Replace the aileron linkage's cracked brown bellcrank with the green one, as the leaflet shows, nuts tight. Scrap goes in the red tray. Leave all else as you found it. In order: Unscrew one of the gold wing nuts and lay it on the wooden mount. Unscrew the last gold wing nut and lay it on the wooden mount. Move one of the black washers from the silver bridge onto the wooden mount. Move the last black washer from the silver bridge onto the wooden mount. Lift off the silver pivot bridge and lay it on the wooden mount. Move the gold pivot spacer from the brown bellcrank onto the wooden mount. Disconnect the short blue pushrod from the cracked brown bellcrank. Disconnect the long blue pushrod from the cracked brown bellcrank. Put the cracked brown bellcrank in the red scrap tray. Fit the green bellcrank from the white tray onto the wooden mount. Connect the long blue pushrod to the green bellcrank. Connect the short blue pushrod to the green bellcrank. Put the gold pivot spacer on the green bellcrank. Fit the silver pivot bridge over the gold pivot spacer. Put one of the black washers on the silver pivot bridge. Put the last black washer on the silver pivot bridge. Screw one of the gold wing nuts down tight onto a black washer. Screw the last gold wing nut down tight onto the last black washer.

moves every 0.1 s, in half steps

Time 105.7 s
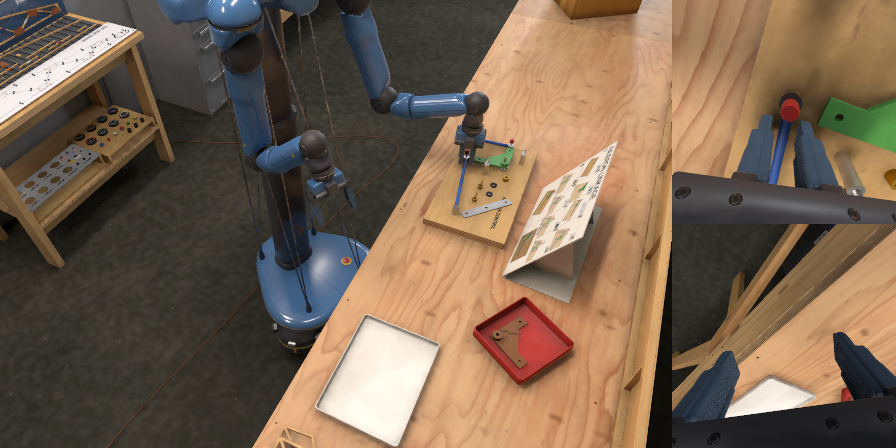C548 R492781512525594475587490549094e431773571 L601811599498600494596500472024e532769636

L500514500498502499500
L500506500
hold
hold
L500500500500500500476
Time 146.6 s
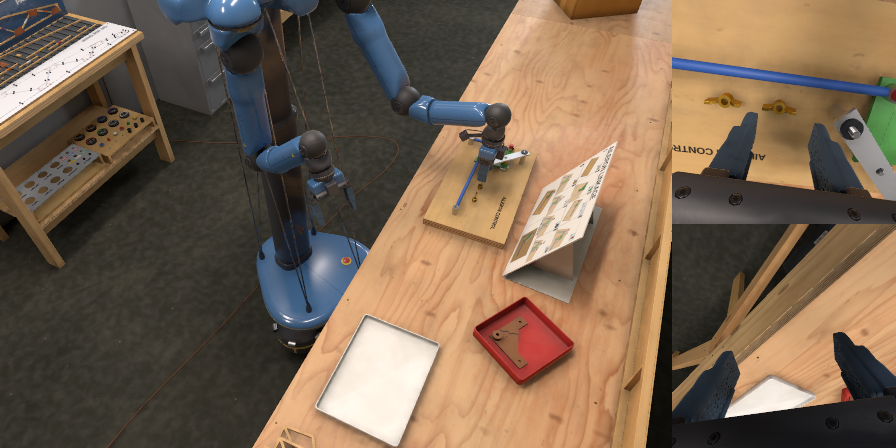C548 R492781512525594475587490549094e431773571 L610801571500600500548500588052e548758618

L495542496499492502500
L500518500
hold
hold
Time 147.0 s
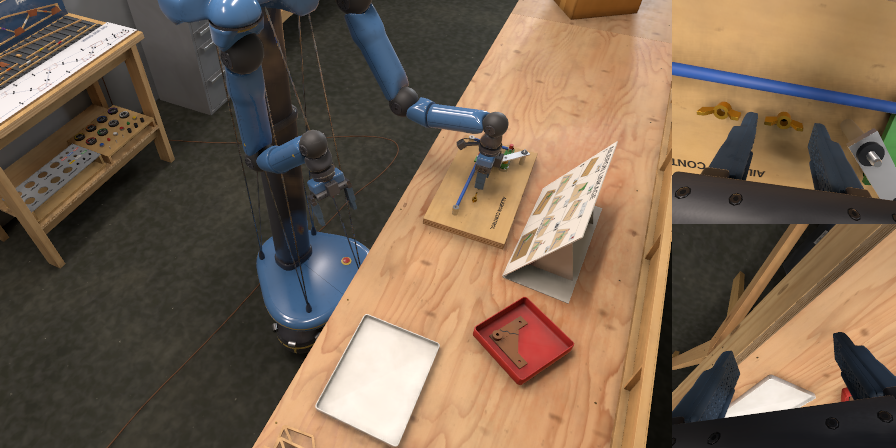C548 R492781512525594475587490549094e431773571 L610806570499600500544500590052e547759618

hold
hold
L500520500500502500500
L500536500501506498500
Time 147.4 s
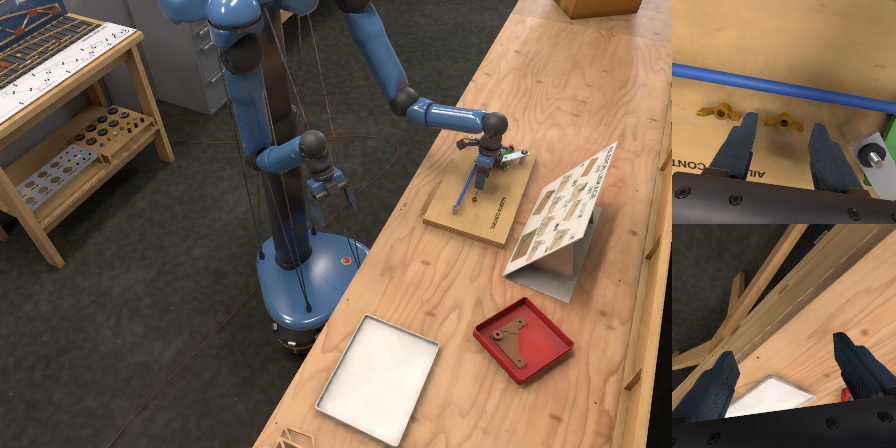C548 R492781512525594475587490549094e431773571 L609807570500600500545500589052e546759618

L500528500
L500510500
hold
L498498499498500499460
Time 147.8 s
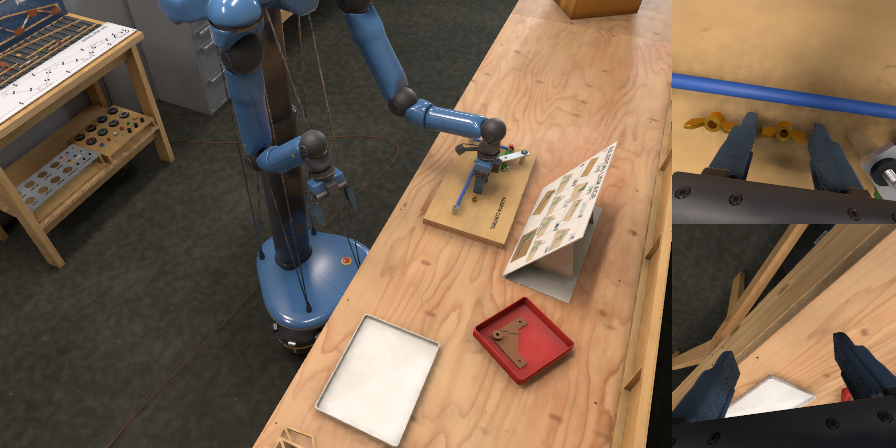C548 R492781512525594475587490549094e431773571 L609812570500600500547500588052e546759618

L500500500500500500460
L500500500500500500460
L500498500
L500500500500500500460
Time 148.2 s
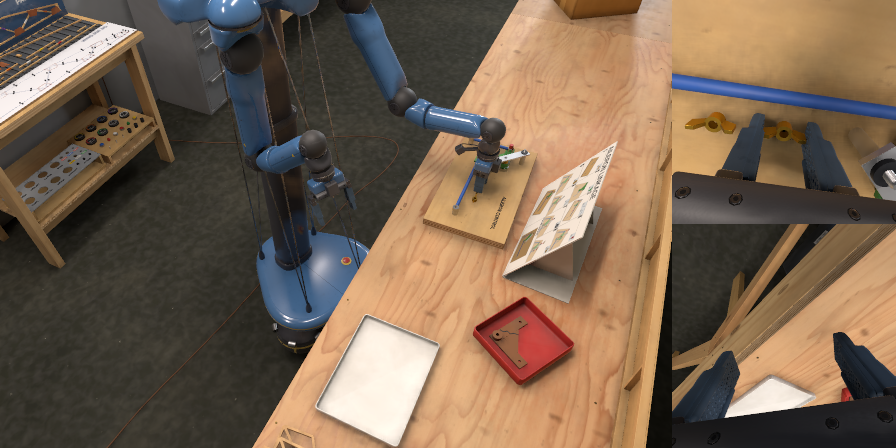C548 R492781512525594475587490549094e431773571 L609812570500600500547500588039e546759618

hold
hold
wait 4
L500494500
L501486503500494500500
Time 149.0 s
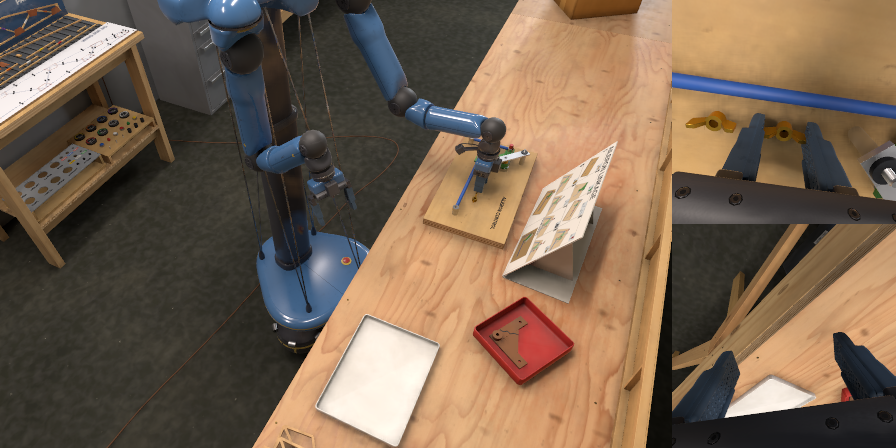C548 R492781512525594475587490549094e431773571 L609811570500600500546500589039e546759618

L508462507500460500500
L515438511500422500500
L527432519500404500500
L537440529499400502500
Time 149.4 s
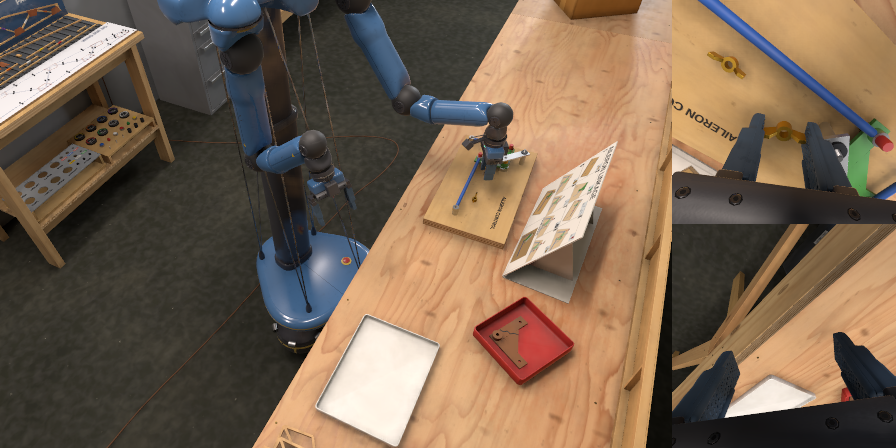C548 R492781512525594475587490549094e431773571 L614798574500600500488500599039e549757618

L553454538499396502500
L563472544500394500500
L569488548500394500500
L568494550501394498500
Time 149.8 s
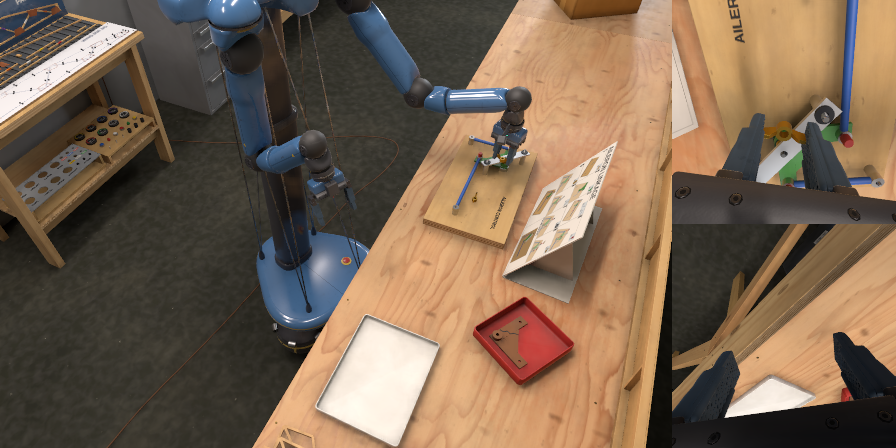C548 R492781512525594475587490549094e431773571 L628793583499600500420500559039e558752620

L568496550501394498500
L568496550500396500500
L569496548500396500500
L563498544501396498500
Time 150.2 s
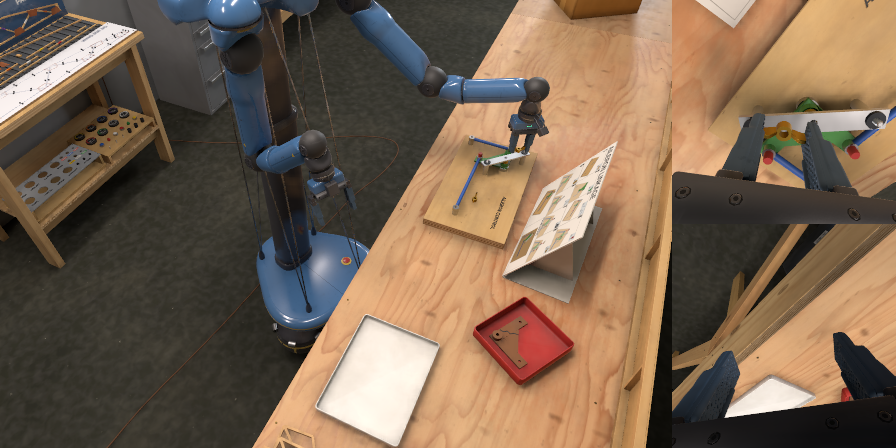C548 R492781512525594475587489549094e431773571 L644793594499600500402499482039e569744623

L549506535501400498500
L532514523501410498500
L515512511501446498500
L503504503501482498500
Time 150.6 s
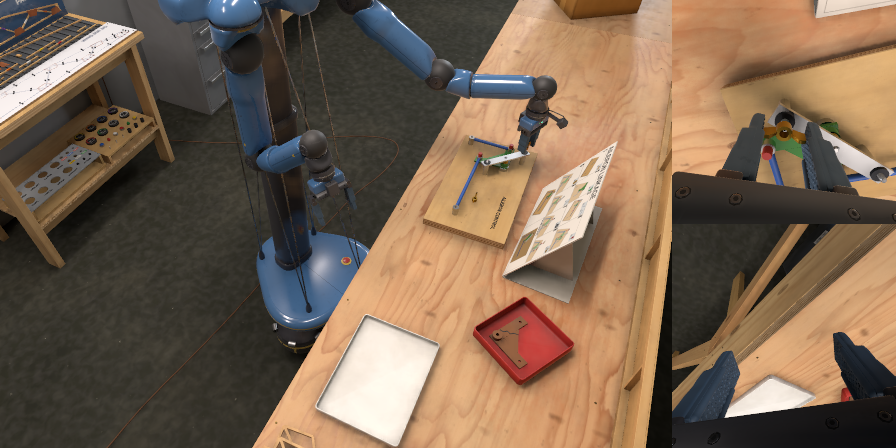C548 R492781512525594475587490549094e431773571 L650795599500600500424500436039e574739625

hold
hold
hold
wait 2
L500500500
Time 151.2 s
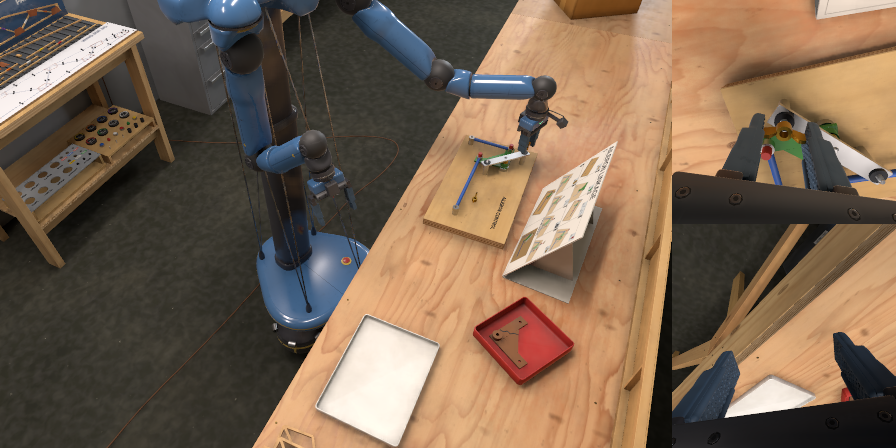C548 R492781512525594475587490549094e431773571 L650795598500600500424500435039e574739625

L500504500
L500508500
L500510500
L500508500
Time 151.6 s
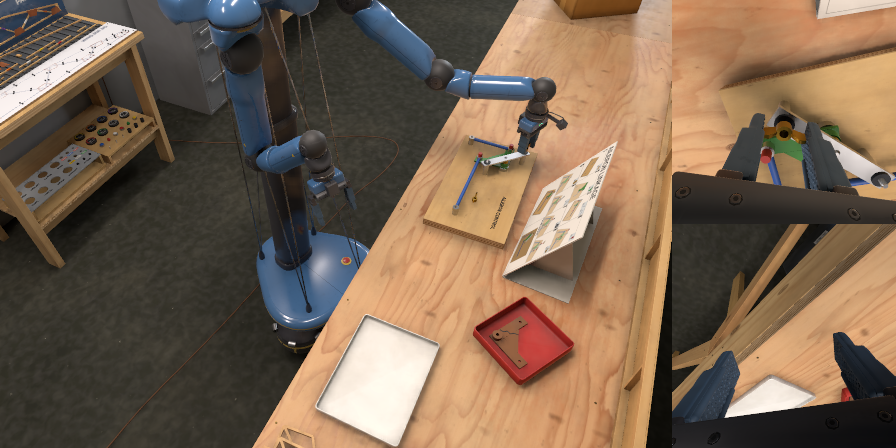C548 R492781512525594475587490549094e431773571 L650797598500600500424500435039e574739625

L500504500
L500502500
hold
hold
L500502500500548500500
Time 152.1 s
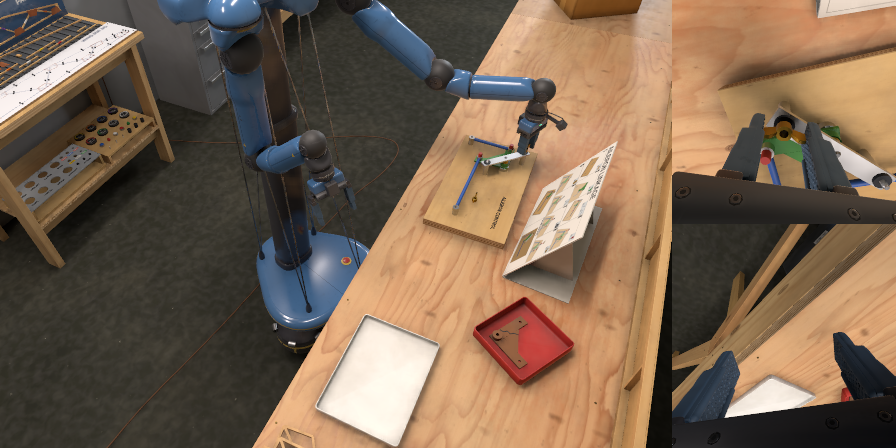C548 R492781512525594475587490549094e431773571 L650797598500600500424500435039e574739625

L500502500500596500500
L500502500500612500500
L500502500500614500500
L500502500500612500500
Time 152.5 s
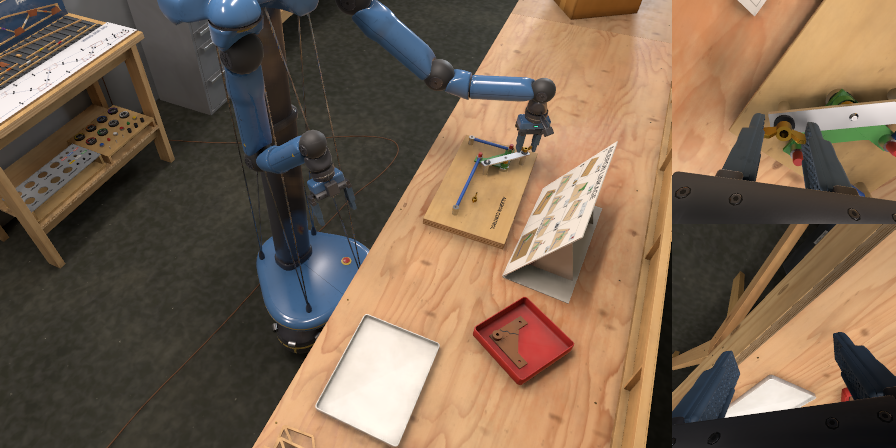C548 R492781512525594475587490549094e431773571 L650797598500600500400500509039e574739625

L500502500500604500510
L500502500500564500509
L500502500500522500500
hold
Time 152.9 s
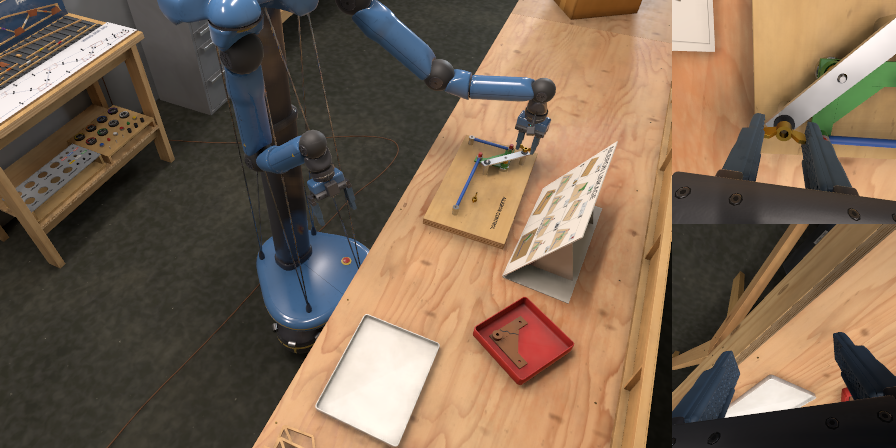C548 R492781512525594475587490549094e431773571 L650797598500600500417500556039e574739625

hold
hold
L497498497
L487488483
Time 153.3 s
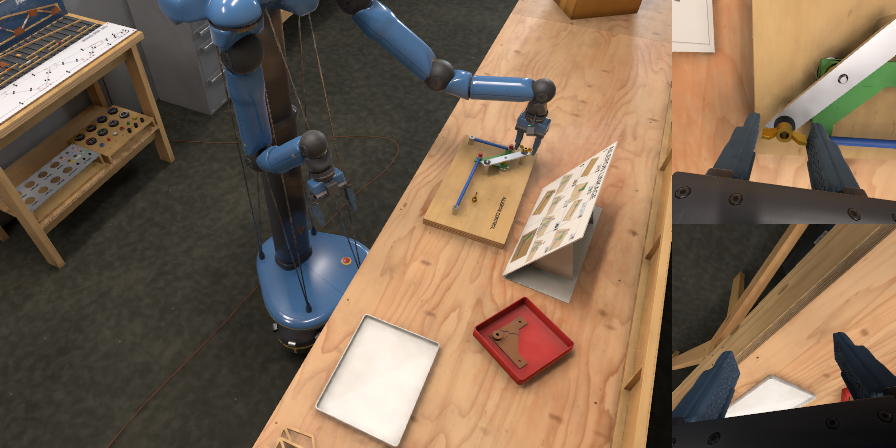C548 R492781512525594475587490549094e431773571 L650798598500600500417500556048e574739625

L473480472
L452486486500498500500
L437496511
L453500535
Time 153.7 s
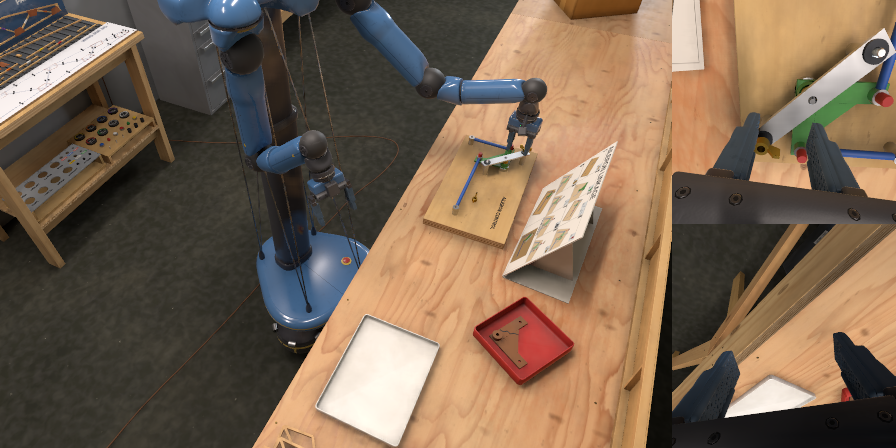C548 R492781512525594475587490549094e431774571 L640795596501600500417501555048e566748625

L482500549499498502500
L509502556
L527502551
L542502539502498501500
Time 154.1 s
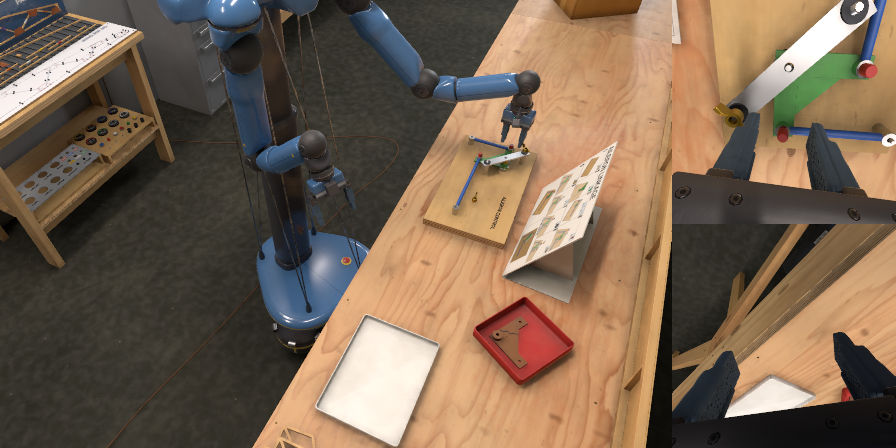C548 R492781512525594475587489549094e431773571 L640795607500600499416500555047e565750630

L548500520
L542498495501496498500
L530498472
L513498454
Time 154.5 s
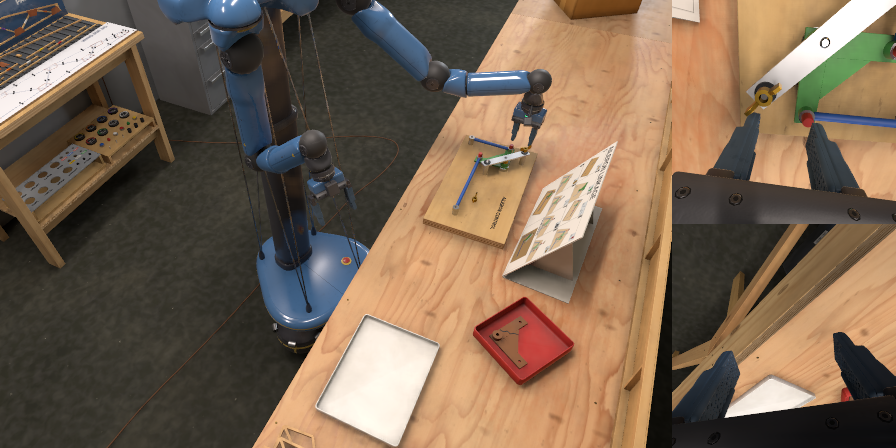C548 R492781512525594475587490549094e431773571 L649795606500600500415500553047e573742629

L495498446500498500500
L473500447
L459500457
L452500480500498500500
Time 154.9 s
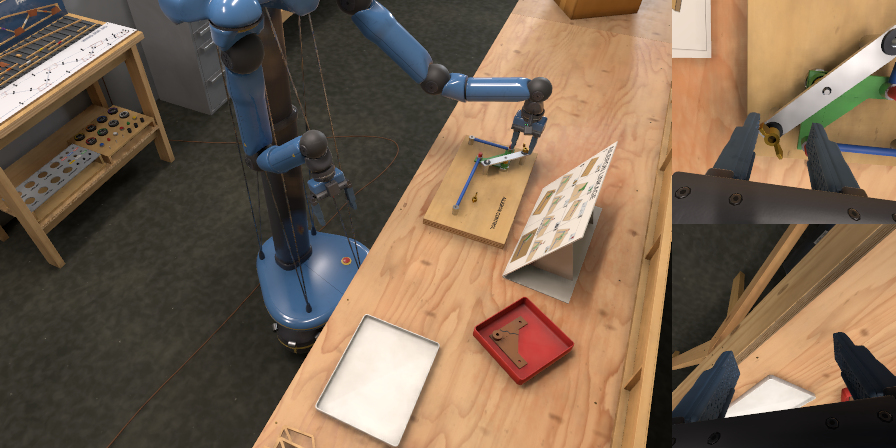C548 R492781512525594475587490549094e431773571 L646795597500600500415500552048e570743624

L453500503
L467500529
L484500548
L507500555500498500500
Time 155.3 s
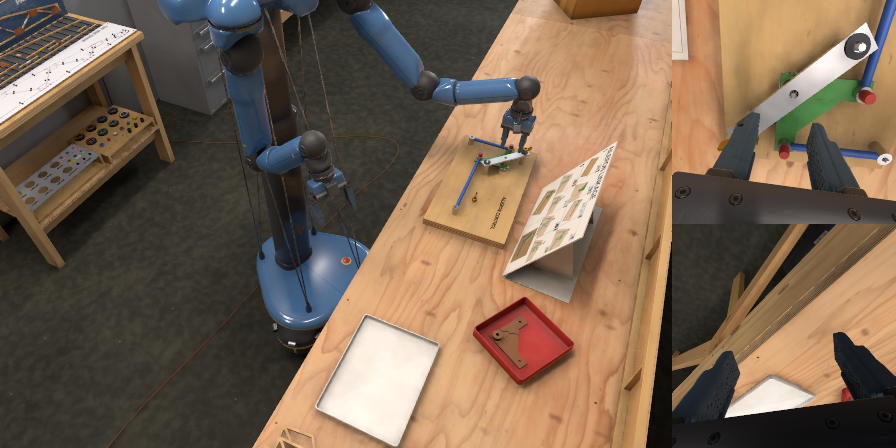C548 R492781512525594475587490549094e431773571 L638795600500600500414500551048e564750627

L524502554
L539500542
L548500522500496500500
L544498495
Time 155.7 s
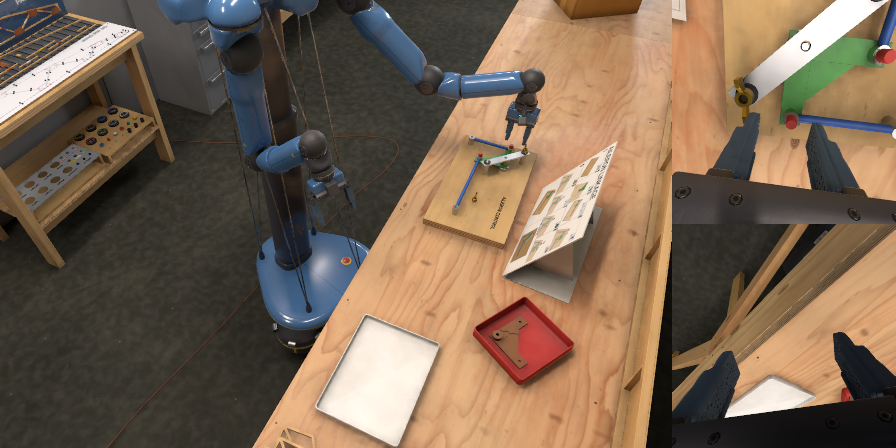C548 R492781512525594475587490549094e431773571 L645795609500600500413500550047e569747631

L534498473
L515498454501498498500
L495498444
L476500446
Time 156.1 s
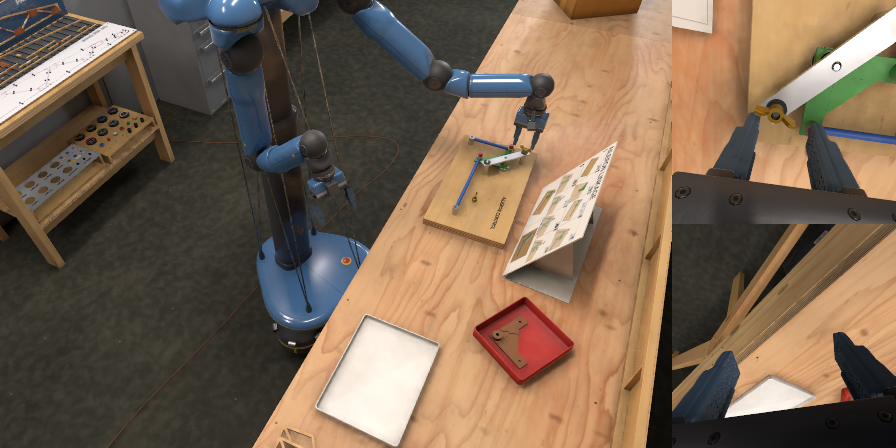C548 R492781512525594475587490549094e431773571 L649795601500600500412500548047e573741626

L460500455500498500500
L452500480
L453500501
L468500527
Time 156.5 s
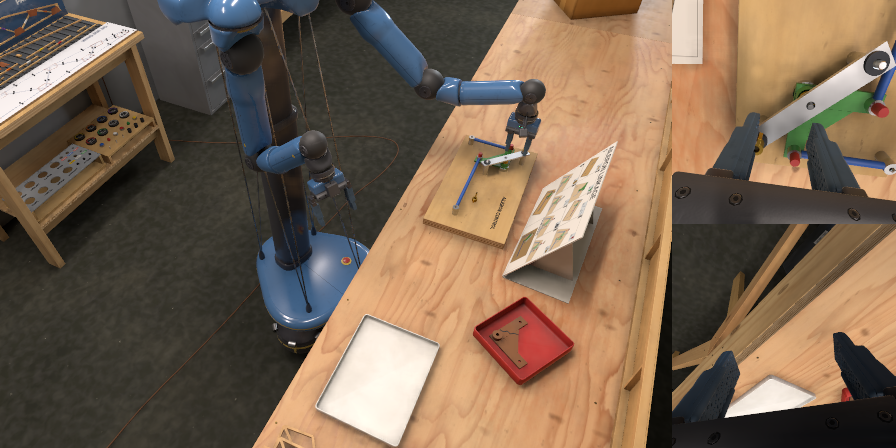C548 R492781512525594476587490549094e431773571 L640795595500600500412500548048e566748625

L483500545499498502500
L503500556
L522500556500498500500
L538500544
